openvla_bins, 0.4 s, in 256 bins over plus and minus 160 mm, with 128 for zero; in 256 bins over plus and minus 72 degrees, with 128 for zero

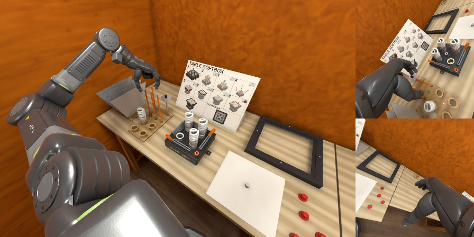R 460 128 117, 2 72 69, 72 -49 49, 96, tips 15 -12 123, 21 106 124, 4 106 125, -13 107 122, -28 104 102. L -130 -139 615, 3 72 69, -93 27 -24, 54, tips 15 -12 125, 24 -81 125, 7 -82 125, -10 -40 66, -22 -39 60. Base. Head 46 42. Camera 1397, -2 -72 -69

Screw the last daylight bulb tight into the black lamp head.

128 128 128 128 128 128 255 128 128 128 128 128 128 128 128 128 128 128 128 128 128 128 88 132 161 126 70 72 144 128 128 128 128 128 128 128 128 128 128 128 128 128 128 128 128 128 128 128 128
